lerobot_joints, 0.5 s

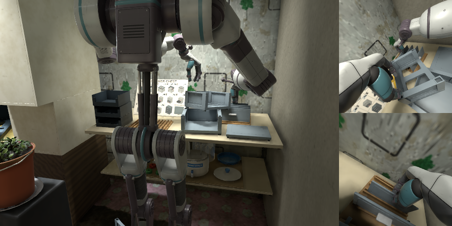R joints 50 30 -38 64 33 -57 21, 867 -320 856, -1 0 -100, 100 -4 -1, 0, tips 21 49 153, 29 68 154, 6 68 154. L joints 76 31 -75 105 57 -72 40, 644 -55 1060, -12 1 -99, -83 55 10, 42, tips 21 -27 153, 30 -89 155, 6 -89 154. Torso joints 571. Base. Camera -859 -310 1253, 93 26 -27, 26 -96 -3
{"right_j1.pos": 50.3, "right_j2.pos": 29.5, "right_j3.pos": -38.0, "right_j4.pos": 63.8, "right_j5.pos": 32.5, "right_j6.pos": -56.8, "right_j7.pos": 21.3, "right_grip.pos": 0, "right_thumb_x.pos": 21.5, "right_thumb_y.pos": 48.6, "right_thumb_z.pos": 152.6, "right_index_x.pos": 29.1, "right_index_y.pos": 68.1, "right_index_z.pos": 154.2, "right_middle_x.pos": 6.2, "right_middle_y.pos": 68.3, "right_middle_z.pos": 154.3, "left_j1.pos": 75.7, "left_j2.pos": 30.7, "left_j3.pos": -75.3, "left_j4.pos": 104.7, "left_j5.pos": 56.9, "left_j6.pos": -71.6, "left_j7.pos": 40.0, "left_grip.pos": 35, "left_thumb_x.pos": 21.4, "left_thumb_y.pos": -27.1, "left_thumb_z.pos": 153.3, "left_index_x.pos": 30.4, "left_index_y.pos": -89.5, "left_index_z.pos": 154.6, "left_middle_x.pos": 6.2, "left_middle_y.pos": -89.0, "left_middle_z.pos": 154.4, "t1.pos": 570.7, "forward.pos": 0.0, "left.pos": 0.0, "turn_left.pos": 0.0}

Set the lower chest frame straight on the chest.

{"right_j1.pos": 50.3, "right_j2.pos": 29.5, "right_j3.pos": -38.0, "right_j4.pos": 63.8, "right_j5.pos": 32.5, "right_j6.pos": -56.9, "right_j7.pos": 21.3, "right_grip.pos": 0, "right_thumb_x.pos": 24.6, "right_thumb_y.pos": 72.5, "right_thumb_z.pos": 143.1, "right_index_x.pos": 29.6, "right_index_y.pos": 52.9, "right_index_z.pos": 148.4, "right_middle_x.pos": 6.8, "right_middle_y.pos": 60.0, "right_middle_z.pos": 150.7, "left_j1.pos": 75.3, "left_j2.pos": 19.0, "left_j3.pos": -76.9, "left_j4.pos": 89.5, "left_j5.pos": 58.2, "left_j6.pos": -68.3, "left_j7.pos": 32.6, "left_grip.pos": 35, "left_thumb_x.pos": 21.6, "left_thumb_y.pos": -27.1, "left_thumb_z.pos": 153.3, "left_index_x.pos": 30.4, "left_index_y.pos": -90.3, "left_index_z.pos": 154.7, "left_middle_x.pos": 5.9, "left_middle_y.pos": -88.5, "left_middle_z.pos": 154.8, "t1.pos": 571.0, "forward.pos": 0.0, "left.pos": -0.1, "turn_left.pos": 0.0}
